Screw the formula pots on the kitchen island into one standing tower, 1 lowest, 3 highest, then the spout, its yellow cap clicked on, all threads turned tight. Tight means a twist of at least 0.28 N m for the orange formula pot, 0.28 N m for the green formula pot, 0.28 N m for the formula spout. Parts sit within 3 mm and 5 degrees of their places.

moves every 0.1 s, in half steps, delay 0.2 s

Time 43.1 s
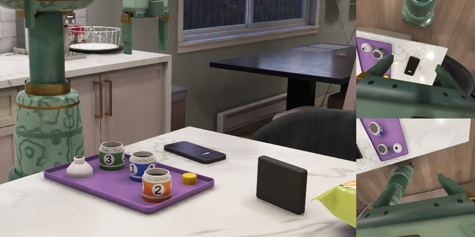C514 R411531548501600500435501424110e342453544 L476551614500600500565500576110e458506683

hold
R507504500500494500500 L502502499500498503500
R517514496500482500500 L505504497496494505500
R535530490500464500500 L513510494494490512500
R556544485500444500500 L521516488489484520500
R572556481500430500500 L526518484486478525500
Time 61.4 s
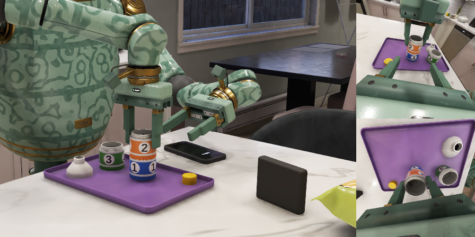C514 R479587545500600500403500525053e409518537 L495589562428534439435500576078e498583657

R501492519501394502500 L479522488500506500500
R504494519501394502500 L475524486499506498500
R505498521500394500500 L468526483500506500500
R502500520500394500500 L464526481500506500500
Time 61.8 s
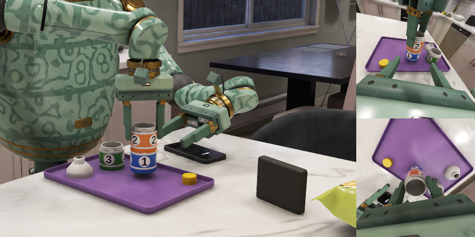C514 R480586548500600500409500458053e409522537 L491592560426534442438500579078e496582654

R501504519500394500500 L466522480500506500500
R503508518500394500500 L470518482500506500500
R502512513498396501500 L474514484500504500500
R501514509500400503500 L478512486
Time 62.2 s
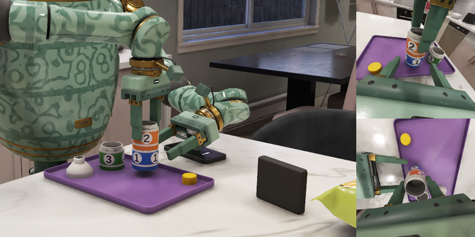C514 R481586552500600500465500406053e410528537 L484598556423534446442500582078e492580649

R501512504501416502500 L482510488
R500508503500440500500 L487508492
R498506501500468500500 L491504494
R498506501500488500500 L493502497
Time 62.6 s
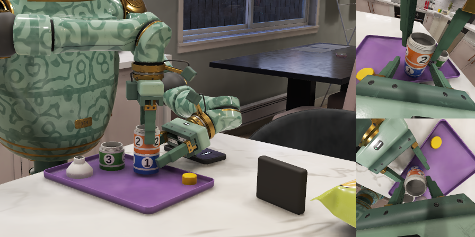C514 R481589553500600500531500405053e411534537 L480600553423534447443500582078e490579647

R500504500
L497500500
hold
R498504501 L500500500
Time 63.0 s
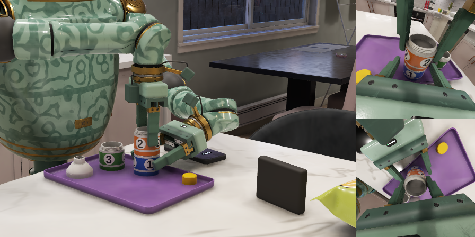C514 R481589554500600500540500408053e411535537 L478601552423534446443500582078e490579647

L500500500500502500462
L499500498
R498504501500504500500 L498500497
R500504500500522500500
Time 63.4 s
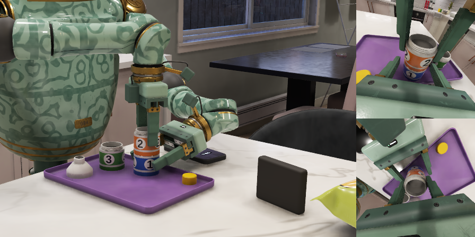C514 R481589554500600500540500408053e411535537 L478601552422534447444500583064e490579646

R500504500500544500500 L499502498
R500504500500562500500
R500504500500574500500
R500504500500580500500
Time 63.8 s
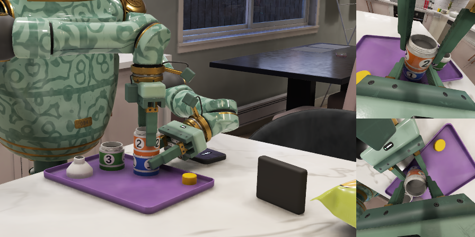C514 R481589554500600500515500401053e411533537 L478601552422534447444500583053e490578646

R500504500500582500500
R500504500500582500500
R500504497500586500500 L501502494
R499504498500574500500
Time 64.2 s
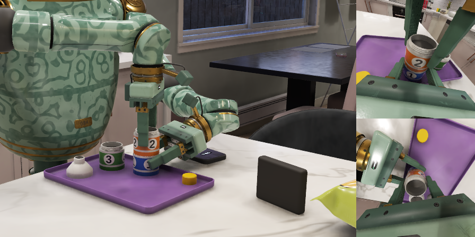C514 R481590554500600500470500405054e411529537 L478601552420534451448500585053e490575644

R499504498500554500500
R500504497500540500500
L504502492500484500500
hold
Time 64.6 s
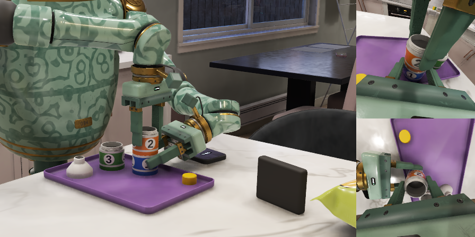C514 R481590554500600500437500423054e411527537 L478601553419534452449500586053e490575644

hold
R498504501500514500521
hold
hold
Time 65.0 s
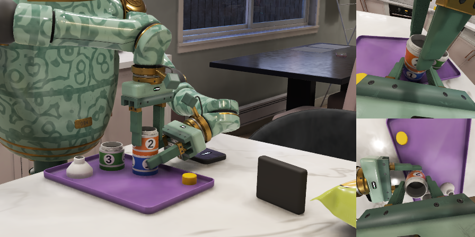C514 R481590553500600500436499423054e411527537 L478601553420534451448500586053e490576644

R500498500
R500496500
R500490500
R497478502
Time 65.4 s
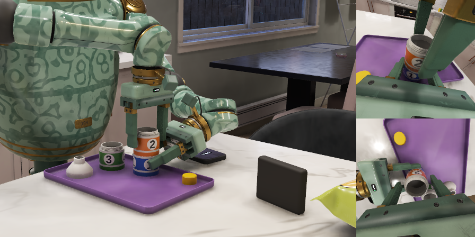C514 R481590553500600500432499427075e411526537 L478601552423534447443500582053e490579646

R487462506
R477454509500498500500
R460464516502480499500
R445482522500458500500
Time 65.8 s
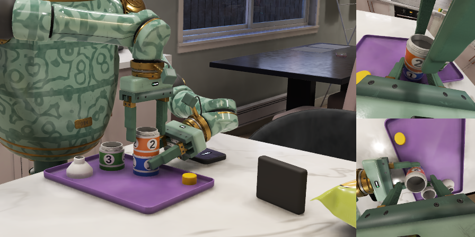C514 R479584554500600499432499427075e409522537 L478601551423534447443500582053e490579646

R437502525501430502500
R441516524501410502500
R452530519501400502500
R464540515501402502500
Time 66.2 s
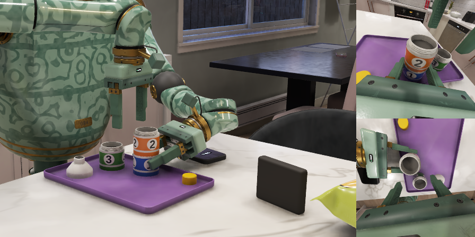C514 R468582559500600500464500407075e399524533 L478601552423534447443500582053e490579646

R480536509501420502500
R491524504500442500500e497536500
R498510501500468500500
hold
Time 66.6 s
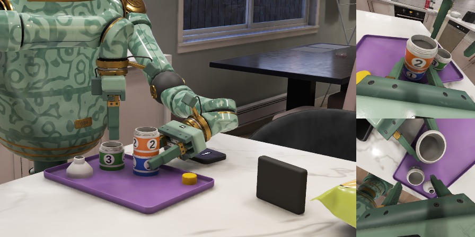C514 R462589562500600500527500404075e396533531 L478601552423534447443500582053e490579646

hold
hold
R498514501
R497528500
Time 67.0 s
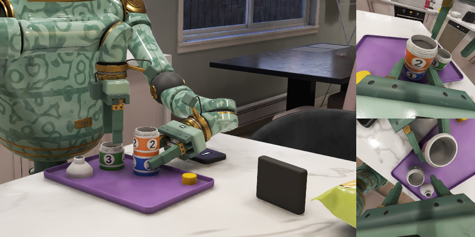C514 R462590562500600500536500407075e396534532 L478601552423534447443500582053e490579646

R497538500
R497542500
R498536501
R498524501
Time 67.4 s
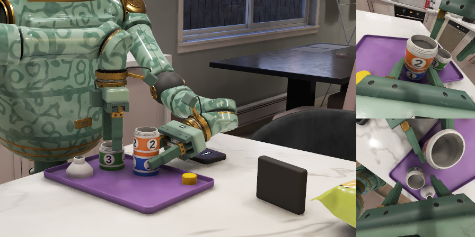C514 R461596561500600500535500407075e395539532 L478601552423534447443500582053e490579646

R500512500
hold
hold
hold
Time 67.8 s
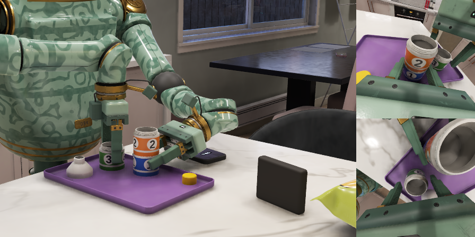C514 R461601561500600500535500406075e395541532 L478601552423534447443500582053e490579646

R498498501498500501466
hold
R501498502500500500500
hold
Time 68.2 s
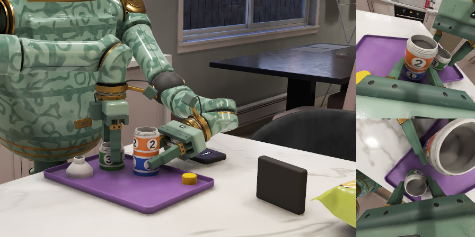C514 R461601562500600499535500407053e396540532 L478601552423534447443500582053e490579646

R500496500
R500490500
R500478500
R500466500
R500458500500488500500
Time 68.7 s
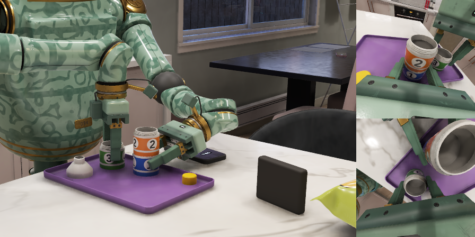C514 R461599562500600500535500406053e396539532 L478601552423534447443500582053e490579646

R500454500500464500500
R502452499501436502500
R503454500501410502500
R504454499500392500500
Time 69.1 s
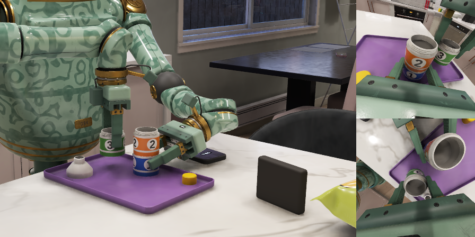C514 R461590561500600500551500414053e396535532 L478601552423534447443500582053e490579646

R504454499500386500500e510506503
R506452498501386502500e512508504
R508454497500388503500
R510454497500388500500
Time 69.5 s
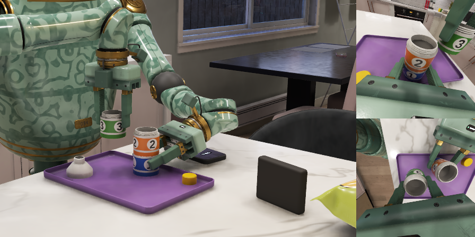C514 R462580561500600500597500476053e397535532 L478601552423534447443500582053e490579646

R512456496500386500500
R518460494500386500500
R526466491500386500500e530494511
R532478490500388500500e527488510
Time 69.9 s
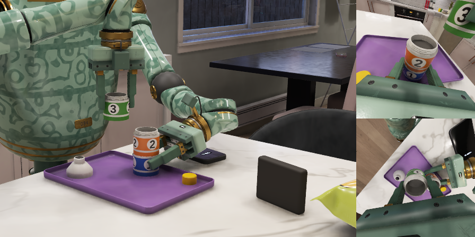C514 R465570560500600500576500565053e402535533 L478601552423534447443500582053e490579646

R537494486500388500500e527496510
R540510484500386500500e531512512
R540518484500384500500e529520514
R535520487500386500500e528524515
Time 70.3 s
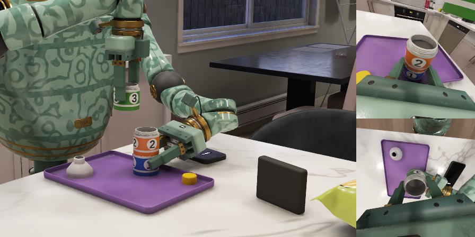C514 R473568557499600500503500600053e408535536 L478601552423534447443500582053e490579646

R530524491500386500500e527538518
R521524492500398500500
R509518496500422500500
R503510500500450500500
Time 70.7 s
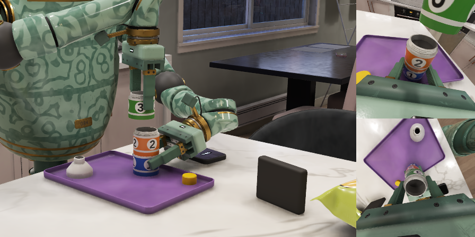C514 R479572555500600500436500577053e413542539 L478601551423534447443500582053e489579646

R501504502500476500500
hold
hold
R500506497
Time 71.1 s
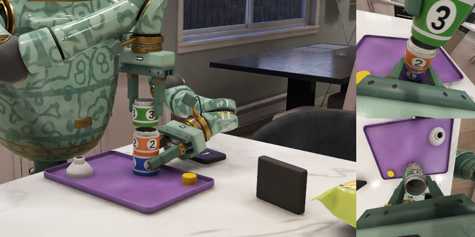C514 R480574554500600500415500553053e414545540 L478601551423534447443500582053e490579646

R501514492
R501518494
R499516498
R500510500
